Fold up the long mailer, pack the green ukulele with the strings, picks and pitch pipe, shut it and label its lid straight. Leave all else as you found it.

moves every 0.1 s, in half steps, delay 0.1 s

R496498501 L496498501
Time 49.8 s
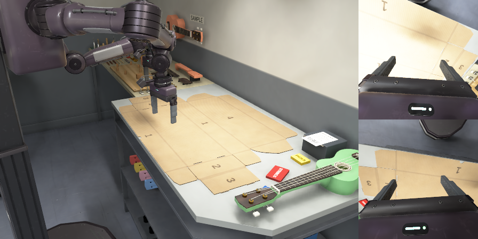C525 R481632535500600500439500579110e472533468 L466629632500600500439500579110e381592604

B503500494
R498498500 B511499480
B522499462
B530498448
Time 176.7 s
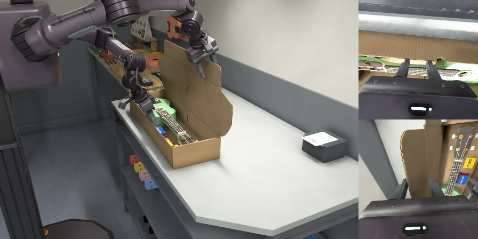C525 R526596558530590531415541465051e458524478 L469655575537591516462500592040e412573629

R496498503
R498498502500500500465
R498498500 L498498500
hold
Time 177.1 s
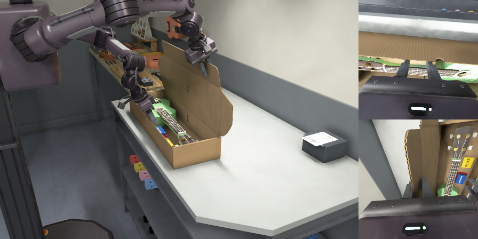C525 R525597558529591531415539465004e458525478 L469654575537591516461500592040e412573629

hold
R498494500504502487500
R485500494510502472500
R478506491518500455500e477520414
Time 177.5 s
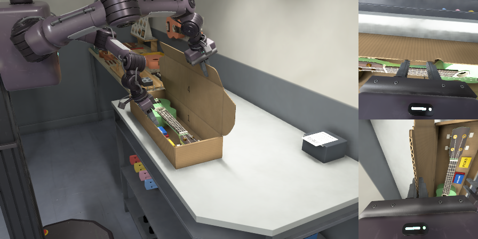C525 R525597558530590531415540465003e457525477 L469654575537591516461500592040e412573629

R481510493525500436500
R487512496528500429500
R492510499526500440500
R496510503521500450500e486568458
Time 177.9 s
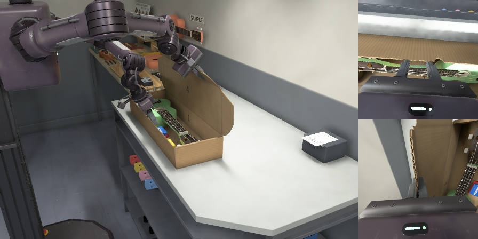C525 R520599556566560546445580476003e450535454 L469654575537591516461500592040e412573629

R498510502520500455500e489574469
R496510501518502457500e498570486
R498508500516502459500e509568507
R500508500516502459500e514566524
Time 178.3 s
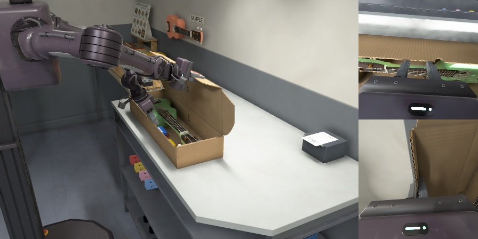C525 R519601556581527553475596489003e449550450 L469654575537591516461500592040e412573629

R500510500516502457500e520576540
R500510500521502450500e518596554
R502512498522502444500e512610569
R502512500522504442500e499616575
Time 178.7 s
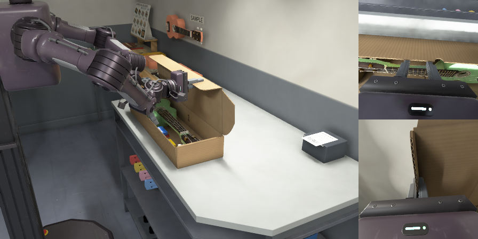C525 R520603556584491554509600504003e452570460 L469654575537591516461500592040e412573629

R500510500522504444500e483620579
R498506498516504457500e479594568
R498502498510504474500
R498498498498504502500e491512493
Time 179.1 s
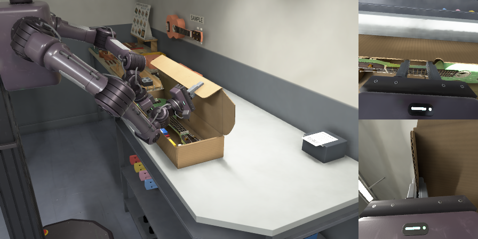C525 R520606556575457550540590517003e449586471 L469654575537591516461500592040e412573629

R497492496488504528500
R495488497482504543537
R498488498480504545500
R498488500481502547500e496428442
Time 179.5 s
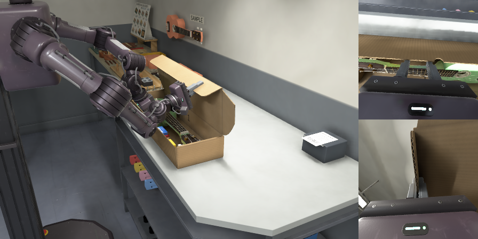C525 R519604556582479553520598508003e447576457 L469654575537591516461500592040e412573629

R498488502481500547500e495422450
R494486501481500547500
R483482496484500543500
R477478493485500537500
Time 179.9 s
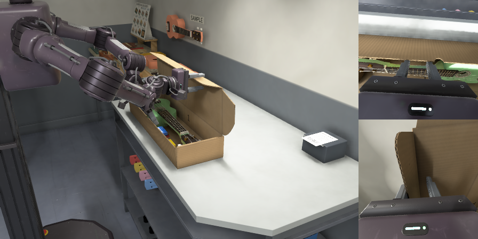C525 R519602556583517552484598494040e445561446 L469654575537591516461500592040e412573629

R475480494485498535500
R466476487488500528500 L486472504
R448468479490500518500 L475432508500502498500
R440464476496500513500 L468422533501506494500e492450546
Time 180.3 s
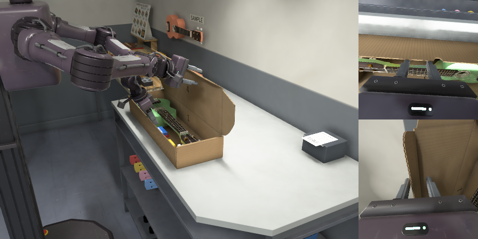C525 R513596553577540550462591485040e441555441 L468650575537591516462500592040e411570631

R440466474500502512500 L466444574503510492500e470442583
R455482468508510515500 L468466600501512492500e440458604
R476502457522518523500 L469474610501514490500
R490518447531524530500 L470474612503514490500
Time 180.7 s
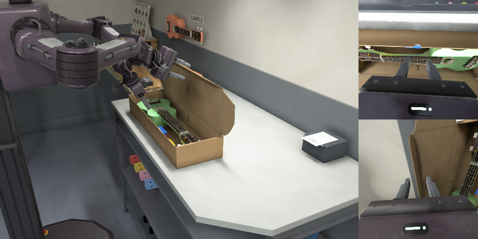C525 R502591545575546548452587491040e434552435 L461639592544589513470501595040e398561652

R499526439535528531500 L469474610503514490500
R501528435537530531500 L469472606502514488500
R501528435539530533500 L467472608502514488500
R508526440537528531500 L465474610503514490500
